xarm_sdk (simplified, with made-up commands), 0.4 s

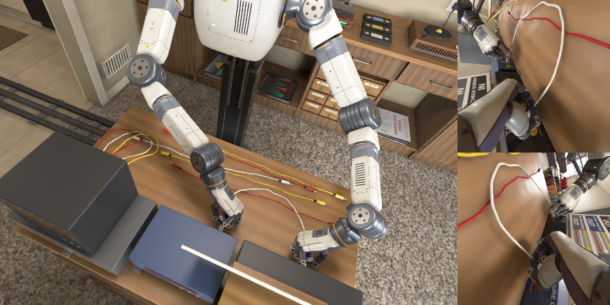R 601 200 821, 53 -1 -85, 2 100 0, 0, tips 19 39 105, 19 50 107, 7 45 63, -10 43 56, -22 42 51. L 612 451 823, 53 11 -84, 1 99 14, 0, tips 18 -38 106, 19 -53 107, 7 -45 63, -10 -42 56, -22 -42 51. Camera 900 251 1572, -60 -15 -79, -36 93 10
right.set_servo_cartesian([601.1, 199.5, 821.0, -179.8, 31.9, 179.2])
right.set_gripper_position(0)
right.move_thumb(18.6, 39.4, 105.1)
right.move_index(19.5, 50.4, 106.8)
right.move_middle(6.7, 44.7, 62.6)
right.move_ring(-10.2, 43.3, 55.8)
right.move_little(-21.9, 41.5, 50.5)
left.set_servo_cartesian([612.0, 451.0, 822.7, 170.3, 31.8, 174.0])
left.set_gripper_position(0)
left.move_thumb(17.6, -37.9, 105.6)
left.move_index(19.2, -52.5, 107.4)
left.move_middle(6.7, -44.9, 62.9)
left.move_ring(-9.9, -42.2, 56.0)
left.move_little(-21.7, -41.9, 51.2)

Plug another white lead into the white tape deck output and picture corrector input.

right.set_servo_cartesian([600.2, 201.7, 822.1, -179.8, 32.0, 179.3])
right.set_gripper_position(3)
right.move_thumb(18.7, 45.6, 102.7)
right.move_index(20.5, 44.2, 103.3)
right.move_middle(6.7, 44.8, 62.7)
right.move_ring(-10.4, 43.6, 55.6)
right.move_little(-21.3, 41.1, 50.8)
left.set_servo_cartesian([610.9, 450.8, 822.6, 170.3, 31.8, 173.9])
left.set_gripper_position(2)
left.move_thumb(19.6, -53.0, 95.9)
left.move_index(21.8, -38.2, 97.4)
left.move_middle(6.7, -44.6, 62.8)
left.move_ring(-10.0, -42.4, 55.7)
left.move_little(-21.2, -41.5, 51.6)
